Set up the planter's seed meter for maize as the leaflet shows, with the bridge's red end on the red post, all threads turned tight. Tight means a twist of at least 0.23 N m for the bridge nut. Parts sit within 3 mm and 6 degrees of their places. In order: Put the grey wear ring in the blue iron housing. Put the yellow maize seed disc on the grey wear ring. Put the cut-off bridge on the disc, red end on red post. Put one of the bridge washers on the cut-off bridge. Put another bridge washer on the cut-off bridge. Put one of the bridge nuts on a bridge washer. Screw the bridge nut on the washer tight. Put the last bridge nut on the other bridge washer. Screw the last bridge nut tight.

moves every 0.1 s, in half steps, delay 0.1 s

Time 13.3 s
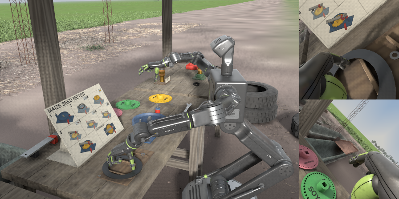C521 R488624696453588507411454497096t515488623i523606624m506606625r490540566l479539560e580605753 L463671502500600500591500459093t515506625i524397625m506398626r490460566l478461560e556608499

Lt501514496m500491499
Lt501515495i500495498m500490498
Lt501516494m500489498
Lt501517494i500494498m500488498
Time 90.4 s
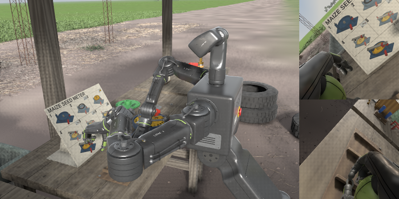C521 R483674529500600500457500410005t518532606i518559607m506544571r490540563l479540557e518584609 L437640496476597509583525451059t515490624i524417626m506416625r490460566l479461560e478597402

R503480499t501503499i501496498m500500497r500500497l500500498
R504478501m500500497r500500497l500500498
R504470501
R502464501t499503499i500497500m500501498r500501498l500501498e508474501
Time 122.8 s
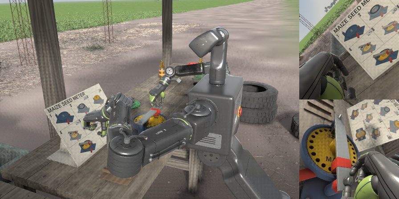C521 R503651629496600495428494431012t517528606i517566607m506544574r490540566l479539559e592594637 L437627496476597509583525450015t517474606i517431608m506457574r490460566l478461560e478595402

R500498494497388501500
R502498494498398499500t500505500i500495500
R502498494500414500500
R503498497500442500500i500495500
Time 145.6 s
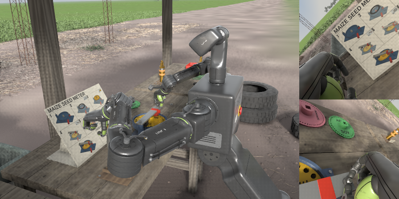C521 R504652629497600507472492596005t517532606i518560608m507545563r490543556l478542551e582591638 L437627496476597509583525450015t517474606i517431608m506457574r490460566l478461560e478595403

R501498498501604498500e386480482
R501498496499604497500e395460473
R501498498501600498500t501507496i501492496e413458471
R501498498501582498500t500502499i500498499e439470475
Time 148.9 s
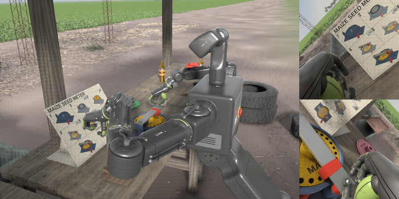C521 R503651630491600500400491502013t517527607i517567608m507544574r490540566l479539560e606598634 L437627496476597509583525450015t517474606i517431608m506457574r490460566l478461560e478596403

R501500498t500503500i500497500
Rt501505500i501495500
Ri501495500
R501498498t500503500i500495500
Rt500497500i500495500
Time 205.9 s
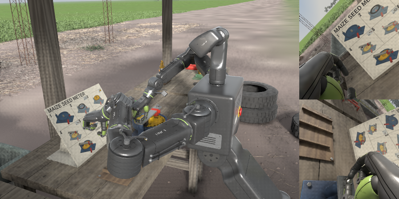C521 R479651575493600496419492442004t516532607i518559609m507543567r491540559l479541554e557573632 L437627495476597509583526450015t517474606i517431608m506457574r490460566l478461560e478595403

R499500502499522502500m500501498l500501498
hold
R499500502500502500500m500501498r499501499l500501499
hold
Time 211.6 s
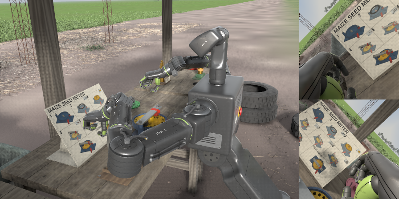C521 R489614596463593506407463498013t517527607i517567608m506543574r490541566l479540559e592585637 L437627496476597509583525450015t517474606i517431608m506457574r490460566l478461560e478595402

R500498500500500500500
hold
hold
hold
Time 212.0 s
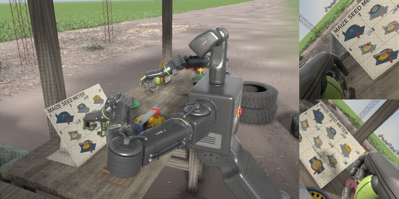C521 R489613597463593506407463497013t517527607i517567608m506543574r490541566l479540559e593586636 L436627496476597509583525450015t517474606i517431608m506457574r490460566l478461560e478595403

hold
hold
hold
hold
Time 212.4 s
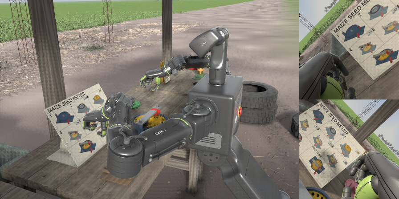C521 R489614597463593506407463498013t517527607i517567608m506543574r490541566l479540559e593586636 L436627496476597509583525450015t517474606i517431608m506457574r490460566l478461560e478595403

hold
hold
hold
hold
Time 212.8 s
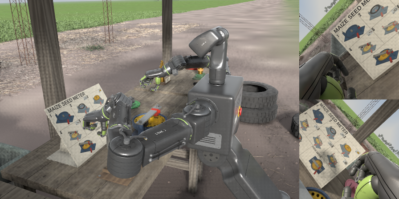C521 R489614597463593506407463498013t517527607i517567608m506543574r490541566l479540559e593586636 L436627496476597509583525450015t517474606i517431608m506457574r490460566l478461560e478595403

done
